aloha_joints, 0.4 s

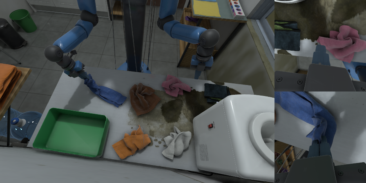R joints 11 5 96 20 -108 -23, 440 -212 880, -8 35 -93, 28 -89 -35, 6. L joints 35 -4 121 -2 -102 -46, 375 432 953, 18 17 -97, -15 -97 -20, 0. Torso joints 762. Base. Camera 823 145 1540, -45 -5 -89, -14 99 2
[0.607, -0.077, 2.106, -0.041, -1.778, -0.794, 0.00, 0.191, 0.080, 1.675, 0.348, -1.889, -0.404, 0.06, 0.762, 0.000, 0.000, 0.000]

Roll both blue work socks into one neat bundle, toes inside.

[0.607, -0.077, 2.105, -0.042, -1.778, -0.795, 0.00, 0.210, 0.115, 1.537, 0.251, -1.787, -0.468, 0.00, 0.763, 0.000, 0.000, 0.000]
